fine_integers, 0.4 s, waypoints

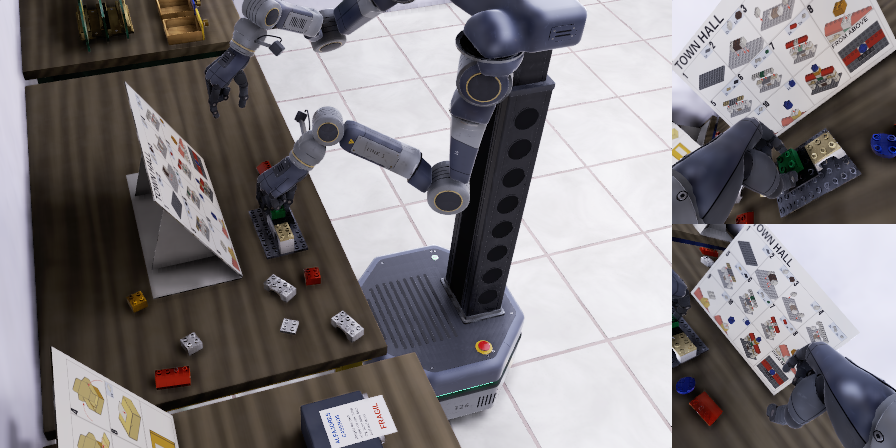R 523 -161 184, 0 0 -100, 94 35 0, 35, tips 15 12 124, 15 81 126, 6 44 75, -9 40 66, -21 39 59. L 474 83 73, 1 1 -100, -100 -4 -1, 15, tips 15 -25 124, 15 -66 126, 6 -45 62, -10 -43 56, -22 -42 51. Base. Camera 732 1346 1243, -22 -69 -69, -96 29 1
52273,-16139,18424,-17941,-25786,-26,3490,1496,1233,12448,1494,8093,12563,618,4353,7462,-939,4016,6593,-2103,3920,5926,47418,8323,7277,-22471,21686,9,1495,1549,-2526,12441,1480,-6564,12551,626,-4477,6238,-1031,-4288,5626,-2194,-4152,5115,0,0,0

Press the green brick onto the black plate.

52338,-16120,18342,-18038,-25697,19,3514,1499,1166,12446,1496,8113,12564,612,4352,7523,-981,4017,6632,-2162,3928,5875,47339,8392,6394,-22463,21727,121,24,1739,-3733,12136,1685,-5362,12247,623,-4484,6237,-972,-4174,5655,-2155,-4149,5111,3,21,-2
